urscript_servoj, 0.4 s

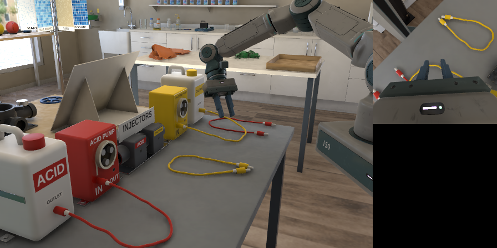R joints 85 68 51 78 -28 86 43, 359 -391 107, -14 58 -81, 97 23 0, 30. Torso joints 588. Base. Camera 662 727 472, -14 -93 -33, -99 14 0
servoj([1.4921, 1.1803, 0.8854, 1.3577, -0.4817, 1.4971, 0.7539])
rq_move(186)
set_torso([0.588])
set_base([0.000, 0.000, 0.0000])

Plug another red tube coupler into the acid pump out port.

servoj([1.4537, 1.2612, 0.8000, 1.0905, -0.6996, 1.7737, 0.2586])
set_base([0.000, 0.000, -0.0004])
